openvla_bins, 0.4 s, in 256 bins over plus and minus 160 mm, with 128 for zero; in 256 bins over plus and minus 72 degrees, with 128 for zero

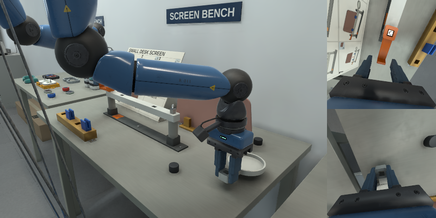R 157 161 579, 2 94 33, -64 -24 73, 29. L -293 -132 1101, 2 94 33, -69 26 -68, 53. Base. Camera 387, -2 -94 -33

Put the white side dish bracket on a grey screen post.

97 70 166 129 175 144 0 96 105 158 127 77 109 143 128 128 128
